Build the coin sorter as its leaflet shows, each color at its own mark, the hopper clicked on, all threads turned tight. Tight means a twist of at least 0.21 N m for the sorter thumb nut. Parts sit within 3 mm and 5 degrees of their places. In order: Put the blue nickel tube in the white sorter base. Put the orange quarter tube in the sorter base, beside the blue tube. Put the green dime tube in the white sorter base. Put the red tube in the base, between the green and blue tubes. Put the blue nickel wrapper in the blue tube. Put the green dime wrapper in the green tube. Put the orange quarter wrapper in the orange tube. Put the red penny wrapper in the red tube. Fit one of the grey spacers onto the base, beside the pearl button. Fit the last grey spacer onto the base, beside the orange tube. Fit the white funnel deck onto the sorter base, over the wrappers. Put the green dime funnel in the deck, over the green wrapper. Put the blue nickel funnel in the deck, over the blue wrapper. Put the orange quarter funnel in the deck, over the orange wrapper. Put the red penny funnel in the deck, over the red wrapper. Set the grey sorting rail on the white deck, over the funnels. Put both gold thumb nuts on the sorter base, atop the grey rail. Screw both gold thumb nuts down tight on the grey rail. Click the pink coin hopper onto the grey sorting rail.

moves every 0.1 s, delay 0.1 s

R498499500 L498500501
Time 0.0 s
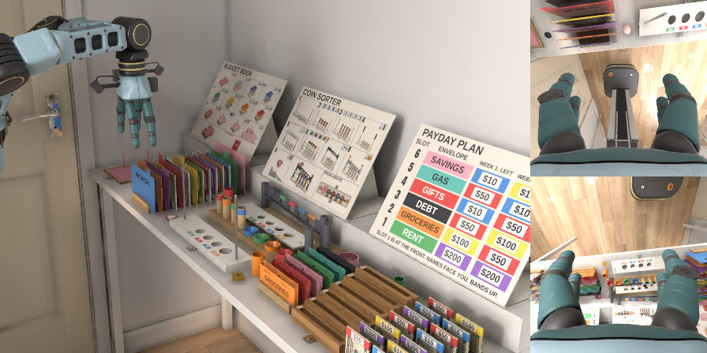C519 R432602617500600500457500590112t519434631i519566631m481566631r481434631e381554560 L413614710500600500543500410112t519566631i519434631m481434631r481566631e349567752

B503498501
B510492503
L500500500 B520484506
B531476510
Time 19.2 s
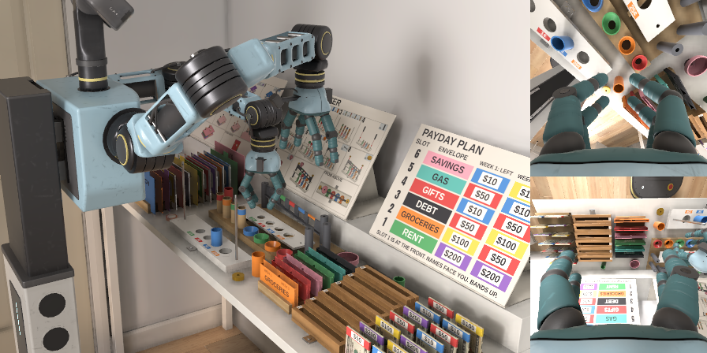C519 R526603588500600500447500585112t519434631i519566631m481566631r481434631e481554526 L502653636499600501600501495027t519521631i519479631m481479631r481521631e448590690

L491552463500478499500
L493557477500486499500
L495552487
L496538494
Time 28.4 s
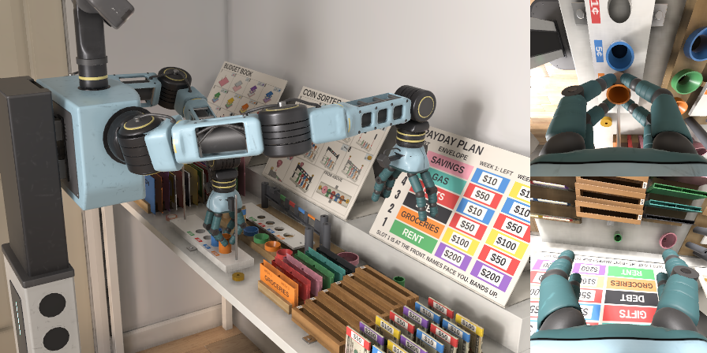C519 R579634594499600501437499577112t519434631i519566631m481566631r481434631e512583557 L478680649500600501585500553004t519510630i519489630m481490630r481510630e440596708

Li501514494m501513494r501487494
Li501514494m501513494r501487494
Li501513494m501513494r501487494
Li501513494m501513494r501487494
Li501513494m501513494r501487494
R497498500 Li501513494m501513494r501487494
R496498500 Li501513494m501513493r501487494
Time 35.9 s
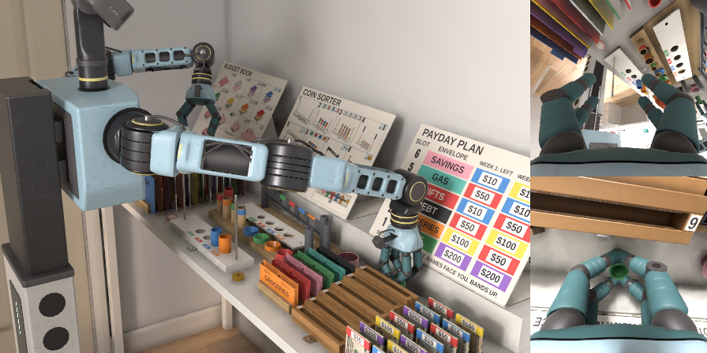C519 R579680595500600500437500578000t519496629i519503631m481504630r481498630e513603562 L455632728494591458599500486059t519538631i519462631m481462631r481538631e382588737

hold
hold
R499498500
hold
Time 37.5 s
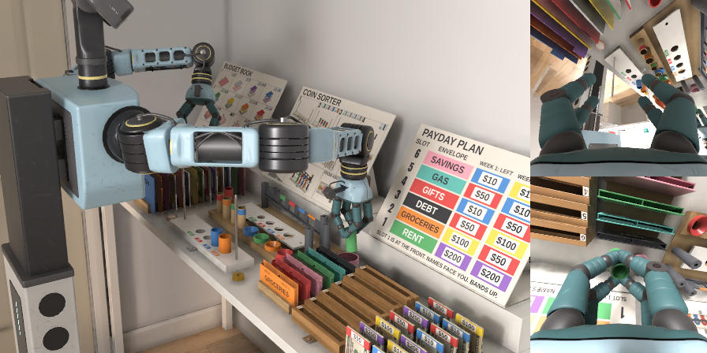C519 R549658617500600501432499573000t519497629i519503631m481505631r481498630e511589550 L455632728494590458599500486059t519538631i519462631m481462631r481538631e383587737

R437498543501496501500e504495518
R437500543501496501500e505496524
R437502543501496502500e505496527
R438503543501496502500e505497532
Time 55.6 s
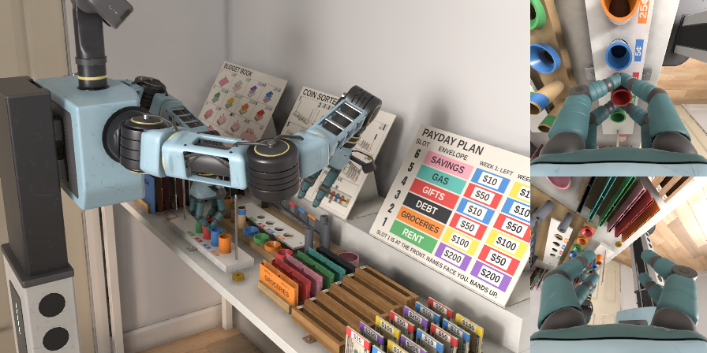C519 R531632605460591513469500405060t519462631i519538631m481538631r481462631e507596538 L465679669500600500415500447000t520505630i519499628m481498629r481505630e419606726

L501505500497500502500
L501506501496500503500i500509496
L501505501
hold
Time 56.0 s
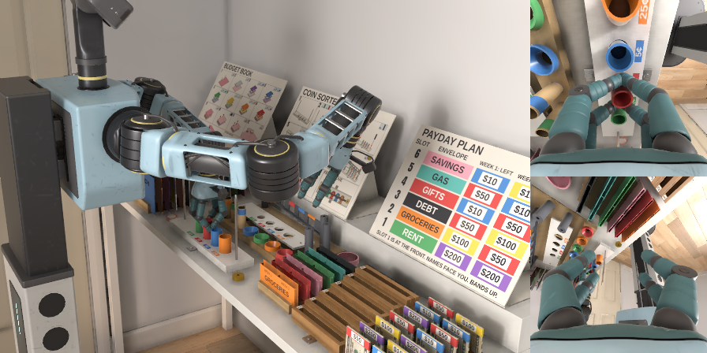C519 R531632605460591513469500405060t519462631i519538631m481538631r481462631e507596538 L466680669497600497415496447000t520506631i519499627m481498628r481505630e418607726

L499503500498500501500
L500503499
hold
hold
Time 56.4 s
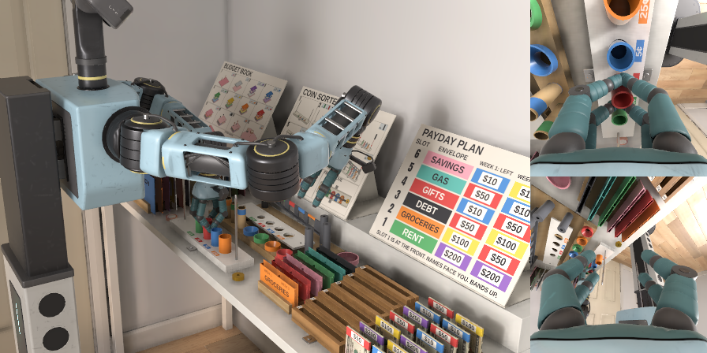C519 R531632605460591513469500405060t519462631i519538631m481538631r481462631e507596538 L466681669496600496415495447000t520506631i519499627m481499628r481505630e418607726

hold
L499497499
L499493499
L500492499500500502500
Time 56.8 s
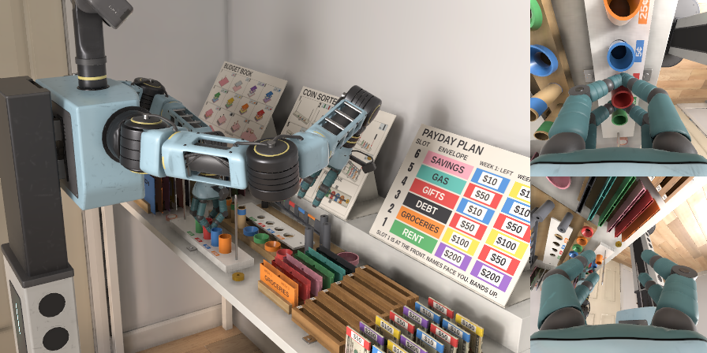C519 R531632605460591513469500405060t519462631i519538631m481538631r481462631e507596538 L466680669496600496415495447000t520506631i519499628m481498628r481505630e418607727

L501494498499500503500
L501500499499500503500
L500507500
L499511500500500501500
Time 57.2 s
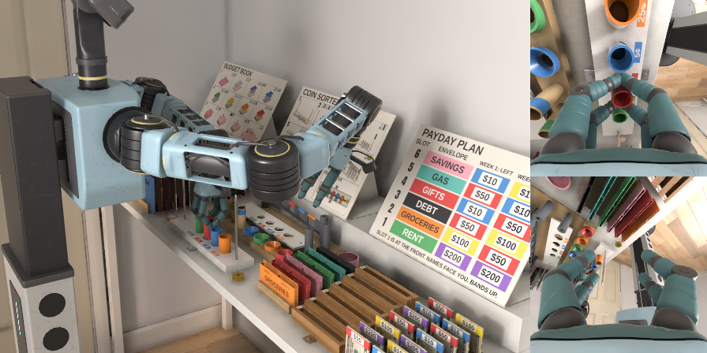C519 R531632605460591513469500405060t519462631i519538631m481538631r481462631e507596538 L467680669493600495415492447000t520505630i519499628m481499628r481505630e419607726

L499512500
hold
L499508500
Lt499490495
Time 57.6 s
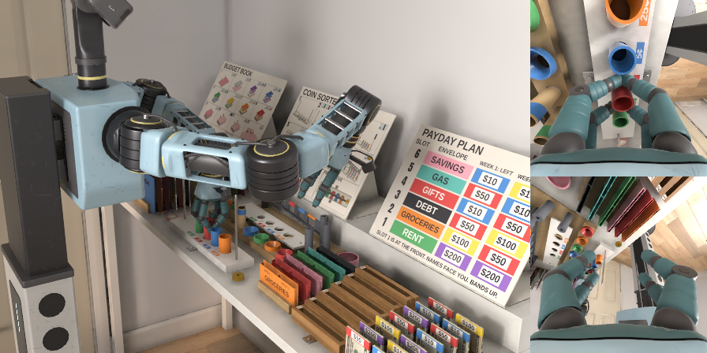C519 R531632605460591513469500405060t519462631i519538631m481538631r481462631e507596538 L467681669493600495415491447000t520506631i519500627m481499628r481506630e420608725

Lr500485492
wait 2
L498499500
L498494500
L499493500502500501500
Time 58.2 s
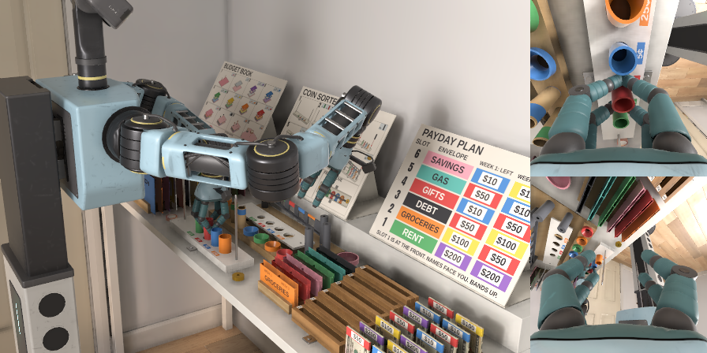C519 R531632605460591513469500405060t519462631i519538631m481538631r481462631e507596538 L467682669493600495415491448000t520506631i519499627m481500628r481506630e419608726

L499494500504500502500
L499496500505500503500
L499499499505500502500
L499504500
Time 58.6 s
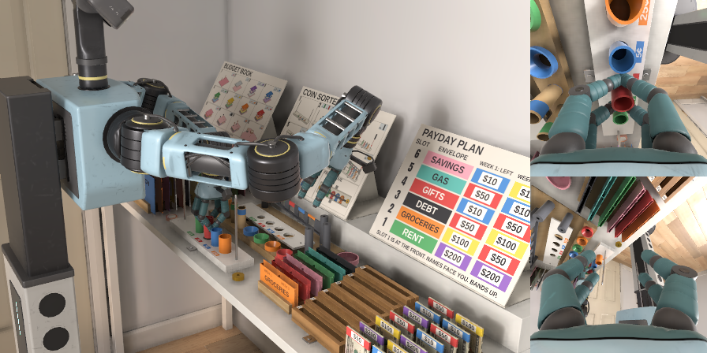C519 R531632605460591513469500405060t519462631i519538631m481538631r481462631e507596538 L467680669491600498415491447000t520505630i519499628m481500628r481506631e422607724

L499509500502500501500
L498512501
L498512501i500510495
L498510500
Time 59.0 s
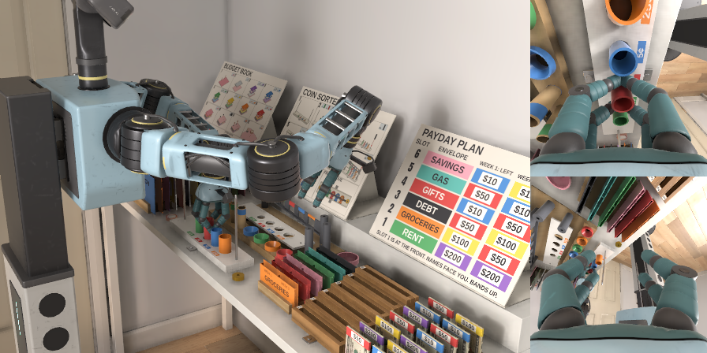C519 R531632605460591513469500405060t519462631i519538631m481538631r481462631e507596538 L467682669490599501416492447000t520505630i519499628m481500628r481506631e423607723

hold
hold
L499505500
hold
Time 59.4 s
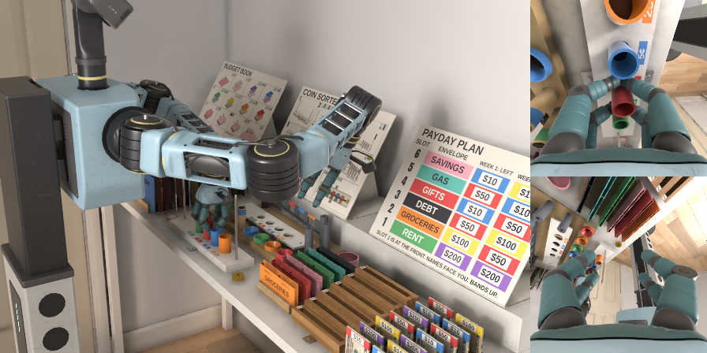C519 R531632605460591513469500405060t519462631i519538631m481538631r481462631e507596538 L467683669489599501416491447000t520505630i519498628m481500627r481507631e423608723

hold
L499504500502500501500
L499506501504500502500
L499507501505500503500
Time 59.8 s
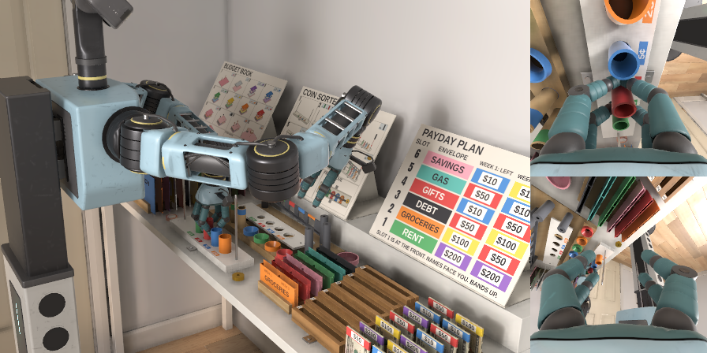C519 R531632605460591513469500405060t519462631i519538631m481538631r481462631e507596538 L467684669489599501416491447000t520505630i519498628m481500627r481507631e423608723

L499508501
L498506501503500502500
hold
hold
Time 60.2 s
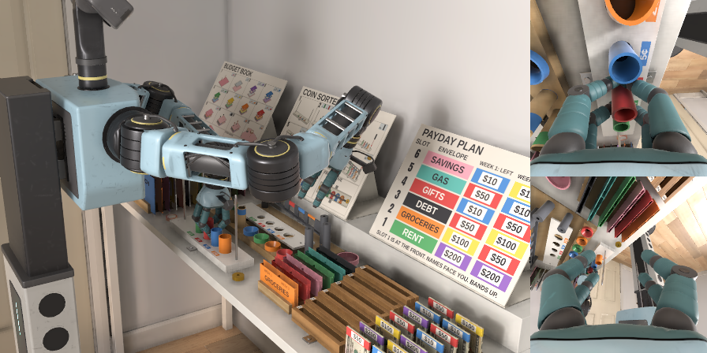C519 R531632605460591513469500405060t519462631i519538631m481538631r481462631e507596538 L467685669487599505416491447000t520505630i519497629m481500627r481507631e425609721

hold
L498500501
L498496501
L498496501
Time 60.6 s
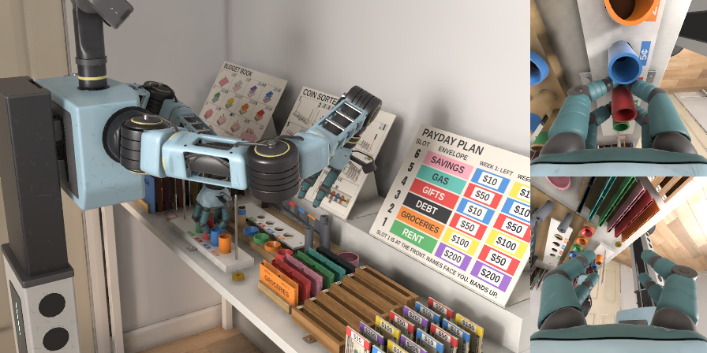C519 R531632605460591513469500405060t519462631i519538631m481538631r481462631e507596538 L467685669486599505416491447000t520504630i519497629m481500627r481507631e425608721

L497497501500500500500
L497502500
L498507500
L498511500
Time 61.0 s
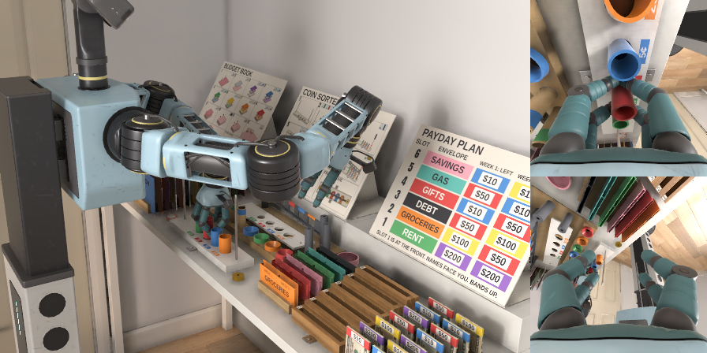C519 R531632605460591513469500405060t519462631i519538631m481538631r481462631e507596538 L466684669486599505416491447000t520504630i519496629m481500627r481507631e425609721

L499512500
hold
hold
hold
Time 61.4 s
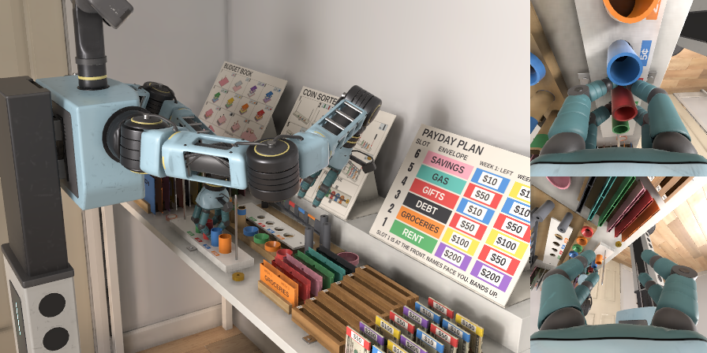C519 R530631605460591513469500405060t519462631i519538631m481538631r481462631e507596538 L466686669487599505416492447000t520504629i519497629m481500627r481507631e425609721

hold
L498507501
L498507501500500500500
hold
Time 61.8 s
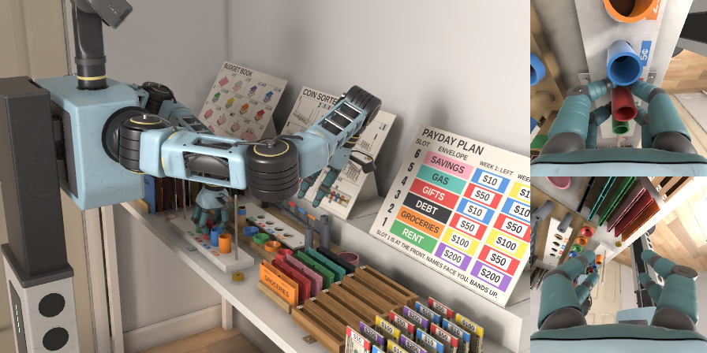C519 R531632605460591513469500405060t519462631i519538631m481538631r481462631e507596538 L466686669487599504416491447000t520504629i519497629m481500627r481507631e425609721

hold
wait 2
L498502501
L498498501
L498494501
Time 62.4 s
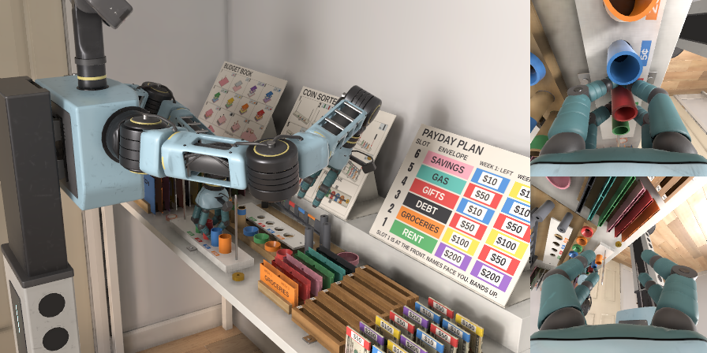C519 R531632605460591513469500405060t519462631i519538631m481538631r481462631e507596538 L466686669488599503416491447000t520504629i519497629m481500627r481507631e424609722

L498492500
L498492500
L497495500499500499500
L497502500
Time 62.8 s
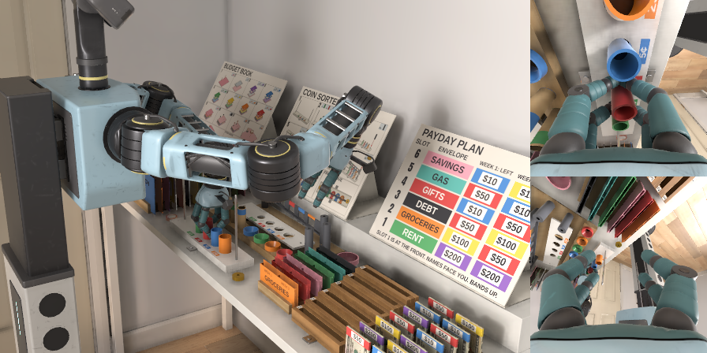C519 R531632605460591513469500405060t519462631i519538631m481538631r481462631e507596538 L466684669487599504416491447000t520504630i519496629m481500627r481507631e424608722

L498508500
L499512500
L499512500
L498510500
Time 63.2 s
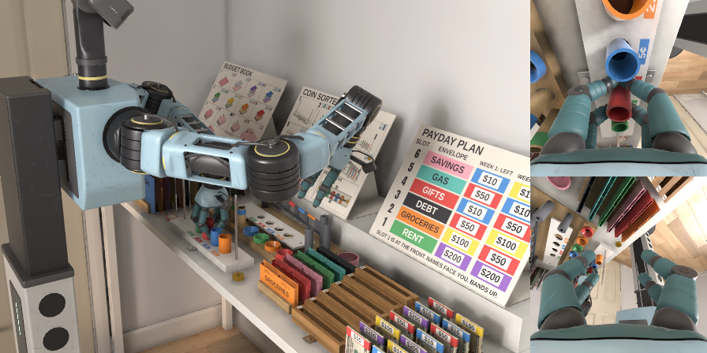C519 R531632605460591513469500405060t519462631i519538631m481538631r481462631e507596538 L466686669488599503416492447000t520504629i519496629m481499628r481507631e424609722

hold
hold
hold
L498502500
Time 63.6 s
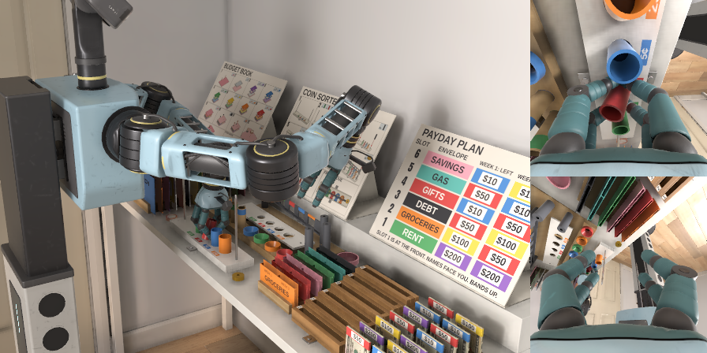C519 R531632605460591513469500405060t519462631i519538631m481538631r481462631e507596538 L466686669489599503416492447000t520505629i519497629m481499628r481507631e423609722

L498498500501500500500
L498495499503500495500
L498493499505500490500
L497493499508500484500
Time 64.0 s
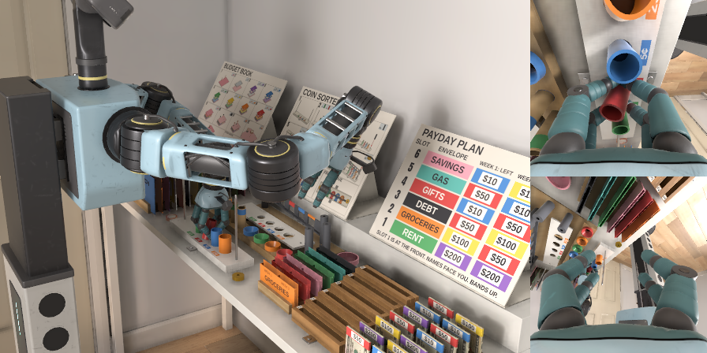C519 R531632605460591513469500405060t519462631i519538631m481538631r481462631e507596538 L466686669490599504416494447000t520504629i519496629m481498628r481507631e423609723

L497494499510500481500e499491503
L497496499510500480500
L498498499509500482500
hold
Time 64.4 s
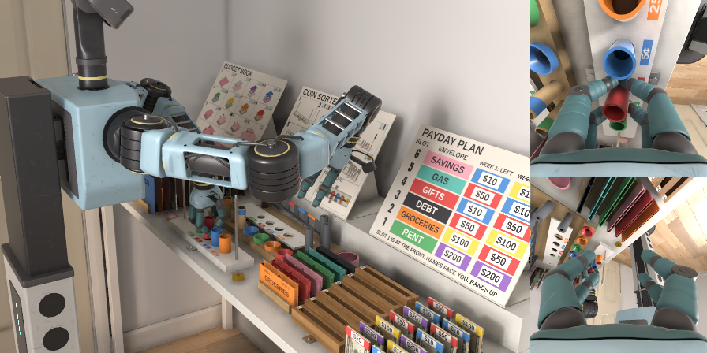C519 R531632605460591513469500405060t519462631i519538631m481538631r481462631e507596538 L466684669509599514416515447000t520504629i519496630m481499628r481507631e423607724

L499499499503500493500
hold
hold
hold
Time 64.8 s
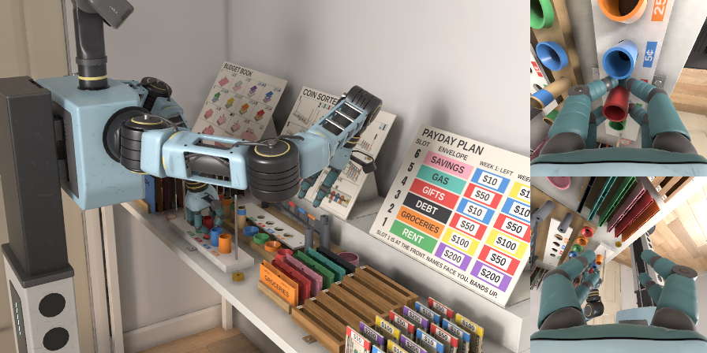C519 R531632605460591513469500405060t519462631i519538631m481538631r481462631e507596538 L466684669517597518418524448000t520504629i519496630m481499628r481507631e423607724

hold
L498500501498500501500
L498500501496500503500
L498500501495500503500
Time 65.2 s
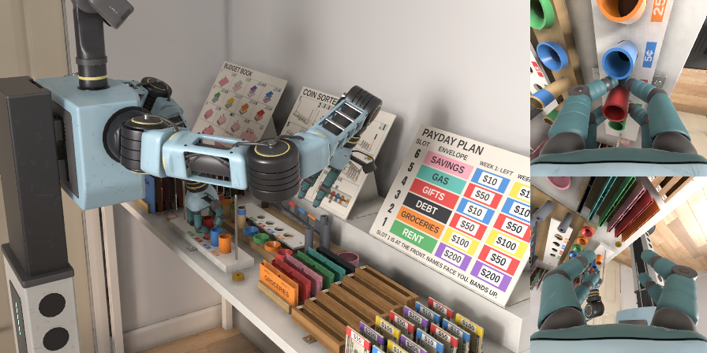C519 R531632605460591513469500405060t519462631i519538631m481538631r481462631e507596538 L466684669517597517418523448000t520504629i519496630m481499628r481507631e422607724

L499501501496500503500
L499504501497500502500
L499506501
hold
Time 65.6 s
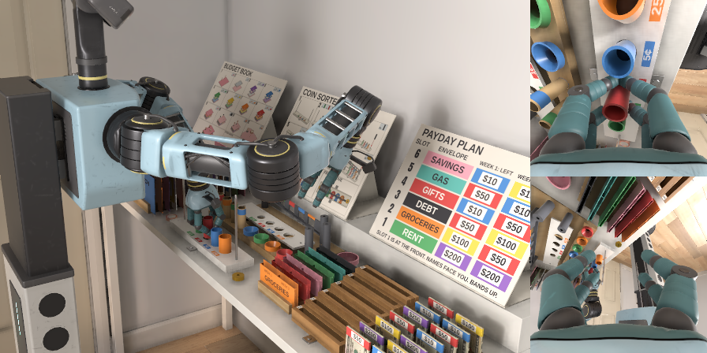C519 R531632605460591513469500405060t519462631i519538631m481538631r481462631e507596538 L466684669514598513417519447000t520504629i519496630m481499628r481506631e421607725

hold
L499501500
L499501500
hold
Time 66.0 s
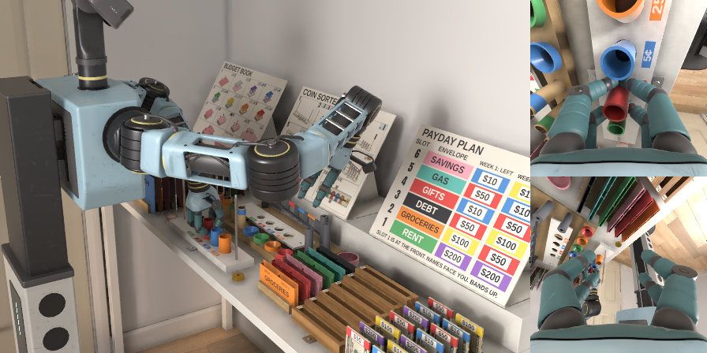C519 R531632605460591513469500405060t519462631i519538631m481538631r481462631e507596538 L466685669514598512417518447000t520504629i519496630m481498628r481507631e421607725

hold
hold
Lt499494497i500511494m500508496r500487493
Lt499501500i500502498m500499500r500496497
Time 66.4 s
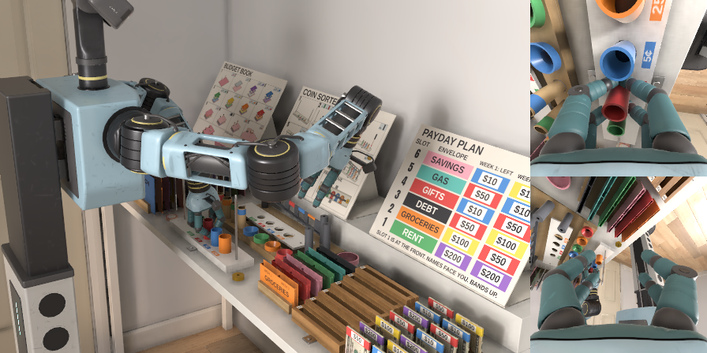C519 R531632605460591513469500405060t519462631i519538631m481538631r481462631e507596538 L466686669514598512417518447000t520504629i519496630m481498628r481506631e421607725

Lt499510501i500491501m500489502r500506500
Lt499512502i500488502m500486503r500510501
Lt499513502i500486502m500485503r500511501
Lt499509501i500492501r500509501
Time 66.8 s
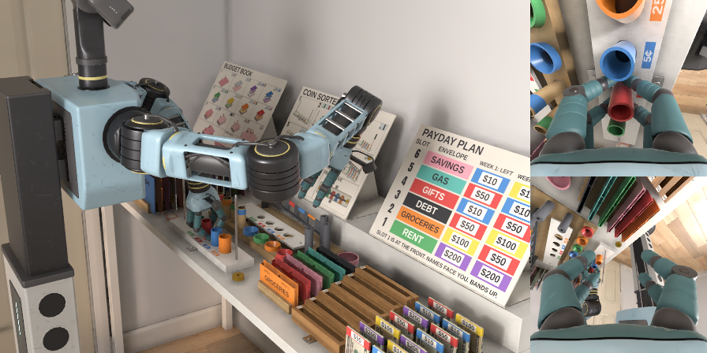C519 R531632605460591513469500405060t519462631i519538631m481538631r481462631e507596538 L466685669514598512417518447011t519513630i519486631m481487631r481514631e421607725

Lt499507501i500497500m500497500r500507500
Lt499506501
Lt500503501i500502500m500502500r500501500
Lt500497499i500508497m500508497r500491498
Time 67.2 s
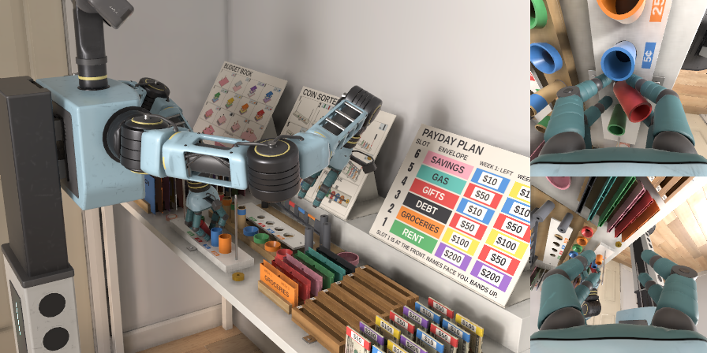C519 R531632605460591513469500405060t519462631i519538631m481538631r481462631e507596538 L466685669514598512417518447017t518517630i519484631m481484631r481519631e421607725

Lt500492497i500514495m500514495r500484495
Lt500490497i500515494m500515494r500483494
Li500510496m500510496
Lt500497500i500504499m500503499r500495499
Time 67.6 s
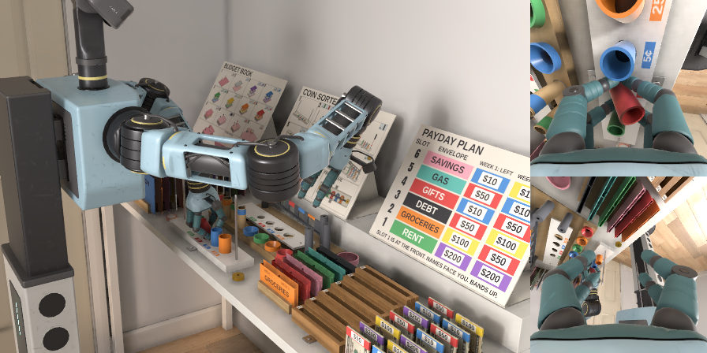C519 R531632605460591513469500405060t519462631i519538631m481538631r481462631e507596538 L466686669514598512417518447000t519510628i519494628m481495627r481508628e421607725

Lt500500501i500501500m500500501r500498500
L499498500t500501501i500499501m500498501r500500501
Lt500502501i500498501m500497501r500502501
Lt500502501i500497501m500497501r500503501
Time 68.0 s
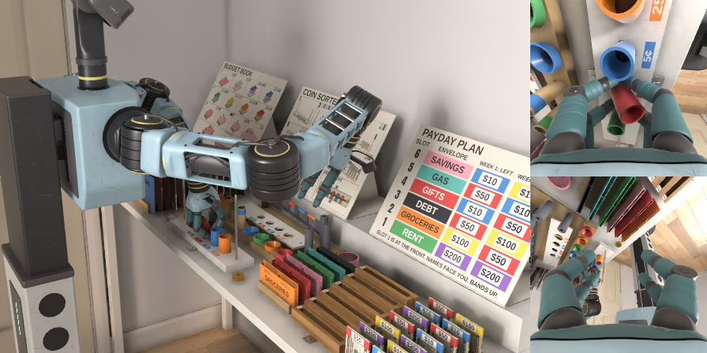C519 R531632605460591513469500405060t519462631i519538631m481538631r481462631e507596538 L466685669514598512417518447002t519510630i519493629m481493628r481508629e421607725

Lt500501501i500498501r500501501
Lm500498501r500501501
Lt500503500i500495501m500495501r500504501
Lm500495501
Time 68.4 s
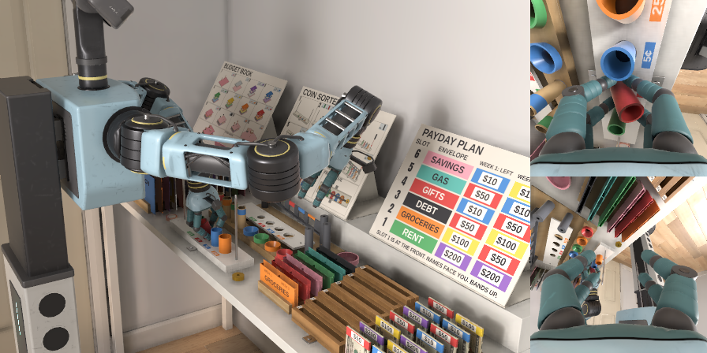C519 R531632605460591513469500405060t519462631i519538631m481538631r481462631e507596538 L466685669514598512417518447007t519512631i519490630m481490629r481511630e421607725

hold
hold
Lr500501500
hold
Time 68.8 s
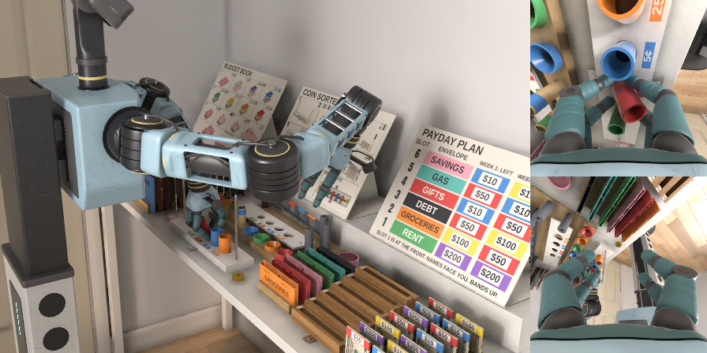C519 R531632605460591513469500405060t519462631i519538631m481538631r481462631e507596538 L466685669514598512417518447013t519515630i519486630m481486630r481514631e421607725

hold
L498500501i500499500
hold
hold
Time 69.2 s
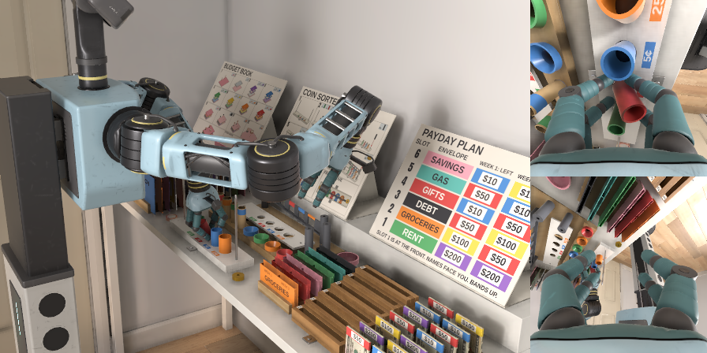C519 R531632605460591513469500405060t519462631i519538631m481538631r481462631e507596538 L466685669514598512417518447013t519515630i519485630m481486630r481514631e421607725

Li500501500
Lt500499500i500502500m500501500r500499500
Lr500498500
hold
Lt500496500i500506499m500506499r500495499
Lt500493498i500510497m500511497r500490497
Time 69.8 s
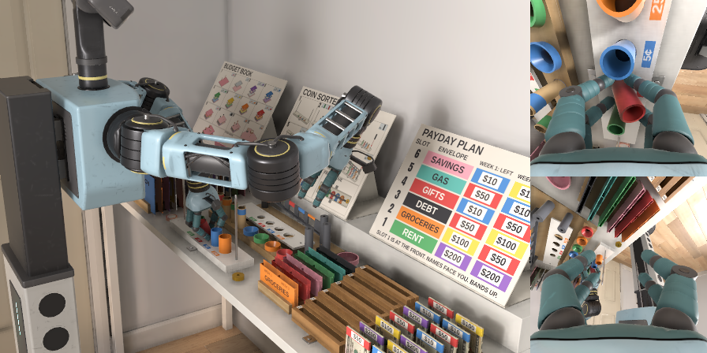C519 R531632605460591513469500405060t519462631i519538631m481538631r481462631e507596538 L466685669514598512417518447011t519514630i519487630m481487630r481513631e421607725

L498499500t499490496i500515494m500515494r500486494
Li500513494m500513494r500487494
Lt500493498i500511495m500510496
Lt500494498
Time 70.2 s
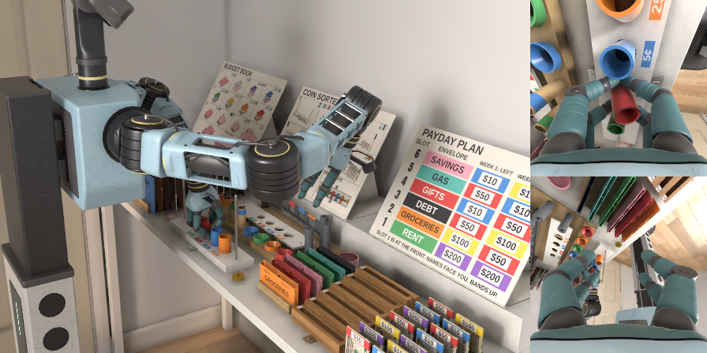C519 R531632605460591513469500405060t519462631i519538631m481538631r481462631e507596538 L466685669514598512417518447000t519508629i519494628m481495628r481507629e421607725

hold
Lt500496499i500507497m500506497r500492497
Lt500498500i500504499m500503499r500495499
Lt499500500i500502500m500501500r500497499
